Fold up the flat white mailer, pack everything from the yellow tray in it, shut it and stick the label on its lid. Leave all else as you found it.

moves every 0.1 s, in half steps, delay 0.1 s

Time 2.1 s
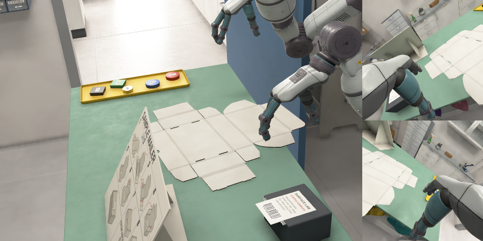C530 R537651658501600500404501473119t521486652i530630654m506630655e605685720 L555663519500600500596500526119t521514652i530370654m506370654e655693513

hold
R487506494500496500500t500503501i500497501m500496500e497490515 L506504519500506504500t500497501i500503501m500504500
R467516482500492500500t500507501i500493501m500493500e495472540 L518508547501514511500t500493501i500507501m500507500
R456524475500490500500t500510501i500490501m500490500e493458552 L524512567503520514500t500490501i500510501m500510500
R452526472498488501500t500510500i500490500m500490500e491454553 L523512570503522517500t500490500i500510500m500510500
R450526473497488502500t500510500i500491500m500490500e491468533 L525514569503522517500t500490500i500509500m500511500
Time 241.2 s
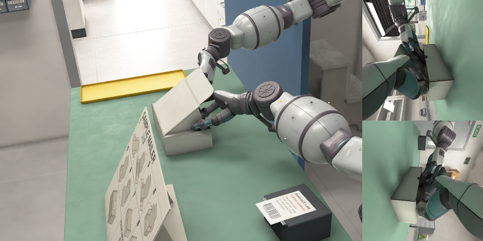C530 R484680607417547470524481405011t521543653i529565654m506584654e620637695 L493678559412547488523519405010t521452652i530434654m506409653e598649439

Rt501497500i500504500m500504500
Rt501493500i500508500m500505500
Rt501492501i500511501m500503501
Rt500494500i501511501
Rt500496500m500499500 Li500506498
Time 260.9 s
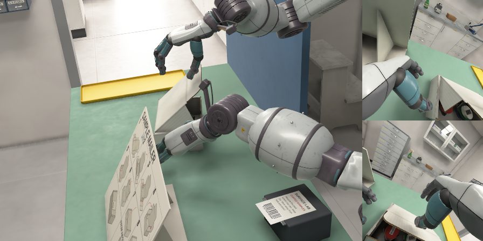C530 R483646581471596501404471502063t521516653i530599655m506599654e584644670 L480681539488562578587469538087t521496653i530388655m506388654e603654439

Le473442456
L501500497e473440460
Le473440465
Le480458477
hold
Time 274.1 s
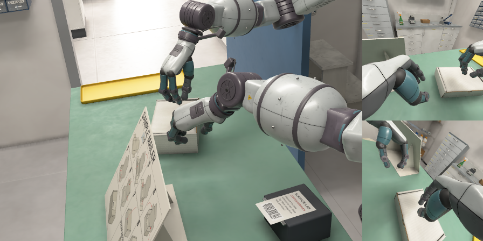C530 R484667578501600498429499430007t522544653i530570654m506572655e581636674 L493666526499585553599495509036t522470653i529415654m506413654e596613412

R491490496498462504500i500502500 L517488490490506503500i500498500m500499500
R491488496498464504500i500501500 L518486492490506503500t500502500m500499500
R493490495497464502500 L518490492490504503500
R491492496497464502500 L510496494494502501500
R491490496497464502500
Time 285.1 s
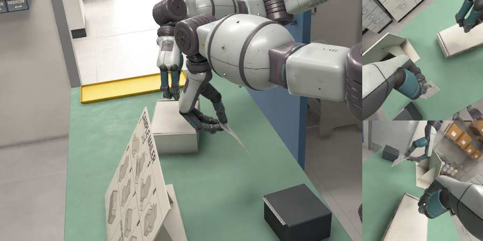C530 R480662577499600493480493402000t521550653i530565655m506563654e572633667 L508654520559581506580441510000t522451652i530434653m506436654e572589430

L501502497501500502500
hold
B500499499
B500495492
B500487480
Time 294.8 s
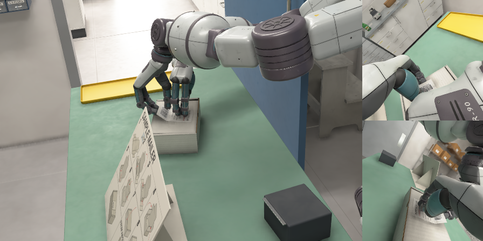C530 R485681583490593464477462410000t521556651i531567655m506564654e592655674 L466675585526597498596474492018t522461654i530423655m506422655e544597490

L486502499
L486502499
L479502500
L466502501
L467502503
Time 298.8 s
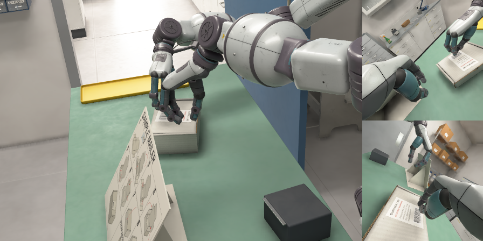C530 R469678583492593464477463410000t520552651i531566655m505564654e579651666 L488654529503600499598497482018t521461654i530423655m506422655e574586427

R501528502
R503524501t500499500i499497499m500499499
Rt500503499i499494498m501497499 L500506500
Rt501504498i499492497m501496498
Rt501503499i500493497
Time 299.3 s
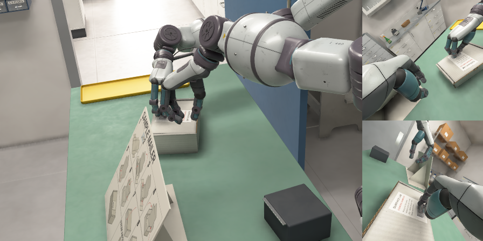C530 R469681583491593464477463410000t520556649i531566655m506564654e580651665 L488654530503600499598497482018t521461654i530423655m506422655e574586427

Rt501504499i499493497
Ri499493497
R501518497
Ri499492497
Rt502505499
Rt502505500
Ri498491497 L496498498
Rt502505500
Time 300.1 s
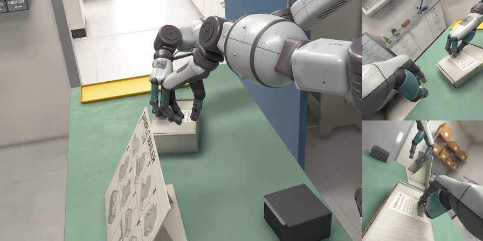C530 R469681584491593464477463410000t520557650i531567655m506565654e580651665 L488654530503600499598497482018t521461654i530423655m506422655e574586427

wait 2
Ri499489496
hold
R500500496 L496500500
R500462496i499490496
R504440502502504499500t502501499i499494498m500499499
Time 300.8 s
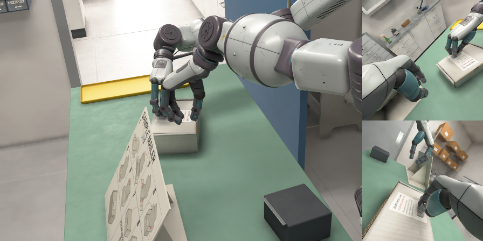C530 R469678583492593464477463410000t520556651i531566655m506565654e579651666 L488654529504600499598496482018t521461654i530423655m506422655e574586427

R512448521503510498500t501487501i500509501m499511501
R522476531505514497500t501472502i501520501m499521501e523490544
R524486535505514497500t501473502i501524501m500525501
R520484532505514497500t500478500i500519499m500516499
R519484530506516494500t500489500m500509499
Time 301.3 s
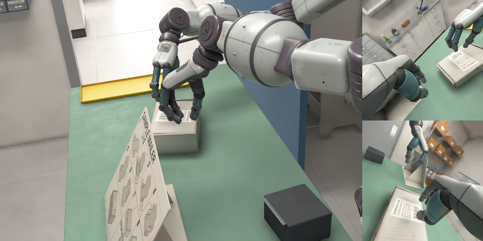C530 R474668591489595470465468412042t521527653i531590656m505590655e584647677 L488653530503600499598497482018t521461654i530423655m506422655e574586427

R519484533506516494500t500495500
R519482533507514496500
R520484532507514496500i499499499
R520486532505514497500t501501500
R520486532505516497500 L500504500
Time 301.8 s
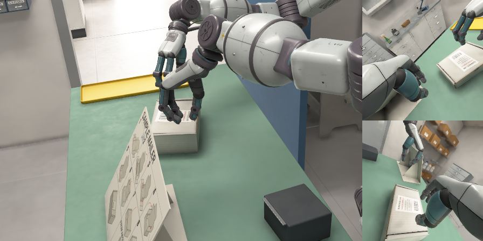C530 R479664600489597477452475416050t521522653i530593654m505593654e590644687 L488653529503600499598497482018t521461654i530423655m506422655e574586427

R520484532507516496500
R520482532506514494500
R520482532506514494500
R519484533507514496500
R520484532507514496500
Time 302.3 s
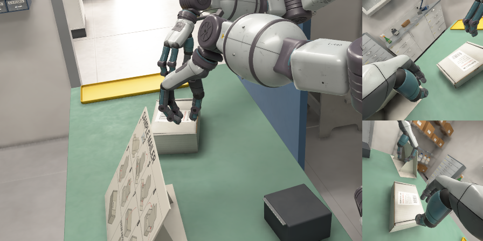C530 R484658609490598485439482423050t521523653i530593654m505593654e596640695 L488654529503600499598497482018t521461654i530423655m506422655e574586427

R520482532507516496500
R518482531507516496500
R514486524505512497500
R507494512
hold
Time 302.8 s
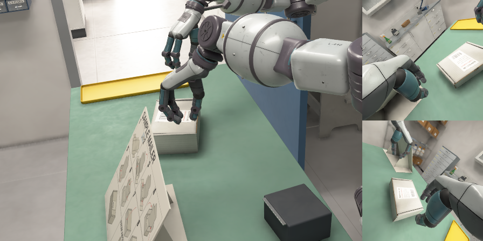C530 R488654616490599491430487430050t521523653i530593654m505593654e600637701 L488653529503600499598497482018t521461654i530423655m506422655e574586427

hold
hold
hold
R502502499
hold
hold
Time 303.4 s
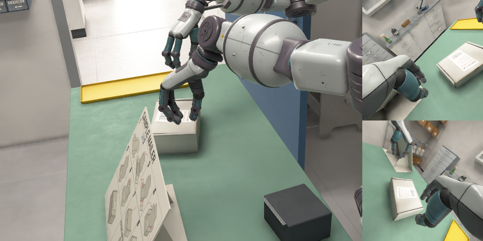C530 R489655616491599491430487429050t521523653i530593654m505593654e600637701 L488654529503600499598497482018t521461654i530423655m506422655e574586427

hold
hold
hold
hold
hold
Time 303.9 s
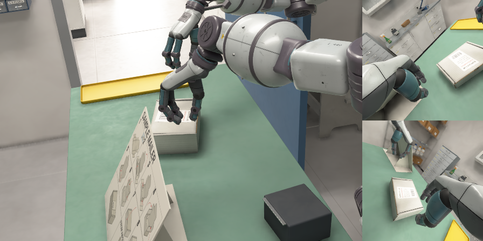C530 R488655616491599491430487429050t521523653i530593654m505593654e600637701 L488654529503600499598497482018t521461654i530423655m506422655e574586427

hold
hold
hold
hold
hold
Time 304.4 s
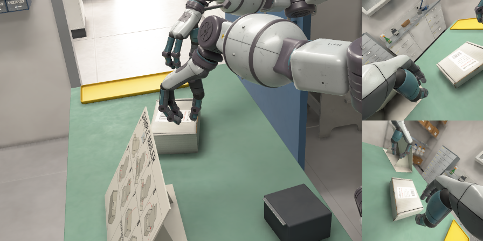C530 R489655616491599491430487429050t521523653i530593654m505593654e600637701 L488654529503600499598497482018t521461654i530423655m506422655e574586427

done
